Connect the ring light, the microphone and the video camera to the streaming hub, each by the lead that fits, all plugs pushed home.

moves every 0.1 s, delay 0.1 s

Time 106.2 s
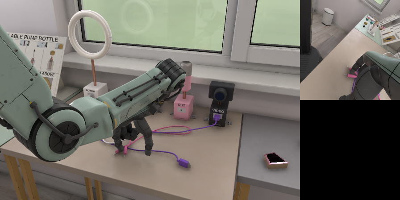C527 R488622410507599489408511537047t519510648i520602650m508552590r486548579e456562347

R492501502
R489501502
R487500502
R488500503
R489500503
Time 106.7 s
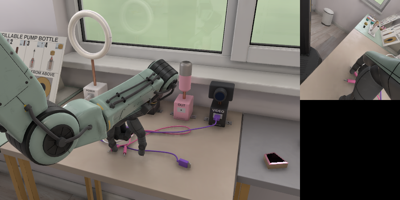C527 R482622412507599489408511537047t519510648i520602650m508552590r486548579e453563346

R491500502
R495500500
hold
R500500500
hold
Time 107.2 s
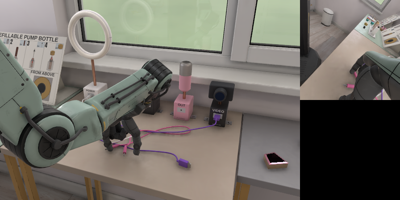C527 R479623412507599489408511537047t519510648i520602650m508552590r486548579e451564345

hold
hold
hold
R500499500
R500494500e500495499
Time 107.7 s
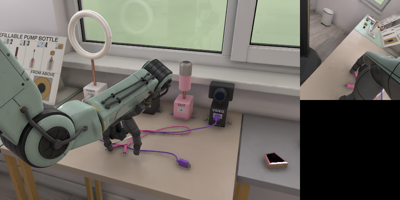C527 R479622412507599489408511537047t519510648i520602650m508552590r486548579e451564345

R500487500e500487499
R500483500e500482500
R500484500e500482500
R500489500e500488499
hold
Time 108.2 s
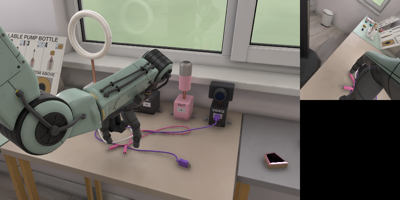C527 R479615412507599489408511537047t519510648i520602650m508552590r486548579e451556345

hold
hold
hold
R500500500500500501500t500501500i499499498
R501500501500499501500t500504495i500495492
R501500503499497501500t501508487i501492487
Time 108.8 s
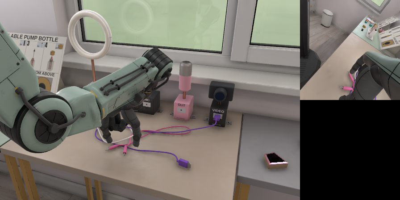C527 R479615412506599489408510537046t519511648i519600648m508552590r486548579e452556346

R500500504498495502500t502510482i502492484
R501500505498494502500t502509486i502492489
R501500506497493502500t502508493i502491495
R501502507497492503500t500509498i501490499
R501504508497491503500t500508499i501490500
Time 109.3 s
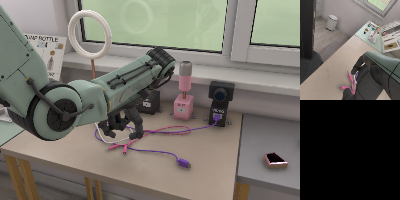C527 R480615415504599486404508526023t522526629i522585631m508552590r486548579e456552353

R501506507497491503500i501495500
R502508507497491503500t501504500i501495500
R502510508497492503500t500506500i500496500
R501511507497493503500t500498500i500497499m500500499
R501511506498493502500t500504497i501491496m500500497r500500498
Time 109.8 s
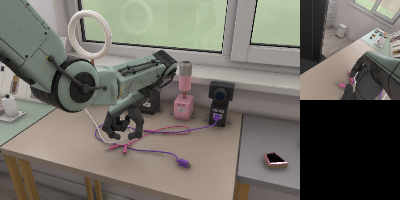C527 R480620419501598480401503510008t522536629i524575631m508552590r486548579e463543366

R501509504499494501500t500499500i500499500m500501500r500500501
R500507503499497501500t500503500r500500501
R500505501499498501500i500501501r500500501
R500503500500499500500t500507497i501493497m500500497r500500497
Rt500501500i500501500m499500500r501500500
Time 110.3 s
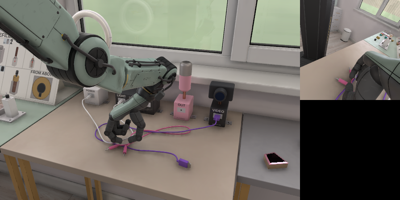C527 R480624420500597477400500502005t522538628i524572630m508553589r486548580e466537372

Rt500500501r500500501
Ri499505502m500500502
R500500499
R500505494
R501509490
